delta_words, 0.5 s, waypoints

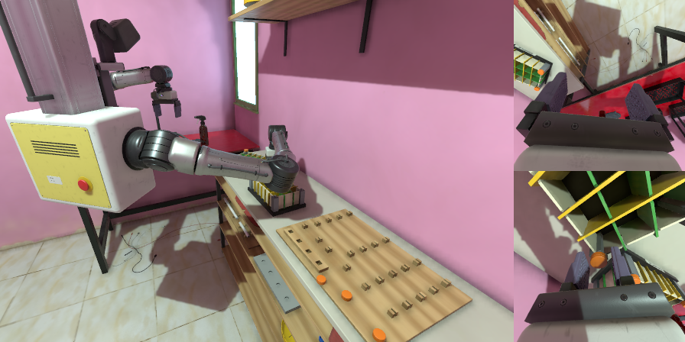R 86 466 1054, -1 100 0, -99 -1 -10, 37. L -415 220 1134, 0 100 0, -97 0 25, 94. Base. Camera 557, 0 41 91, 100 1 0

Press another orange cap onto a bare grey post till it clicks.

R right 2 up 33 near 9 open 5 L right 0 B500500500
